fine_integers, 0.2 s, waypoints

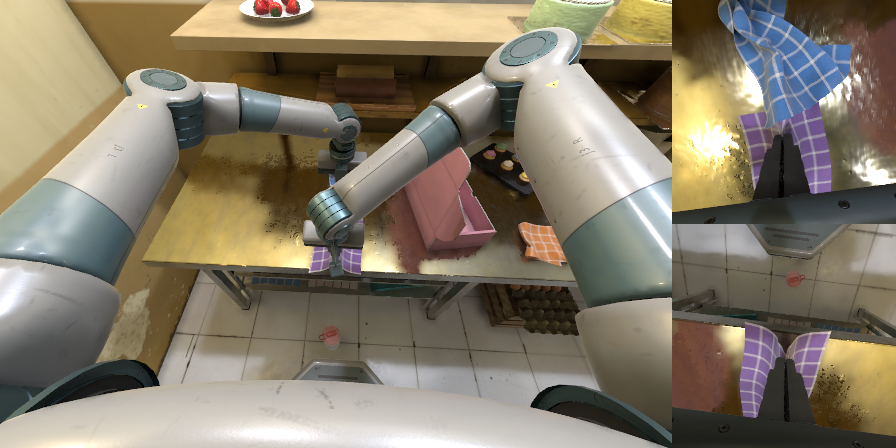R 457 22 84, 26 -1 -97, 3 100 0, 2. L 653 13 81, 0 0 -100, -3 -100 0, 2. Base. Head 3 54. Camera 130 4 672, 58 3 -82, 5 -100 0
45730,2166,8381,392,28787,-92,199,65288,1298,8101,31382,-458,55,190,0,0,0,499,9481

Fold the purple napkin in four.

46961,4721,12259,358,28892,-37,0,66440,3872,11977,31446,-470,34,0,-73,-7,1,496,9482
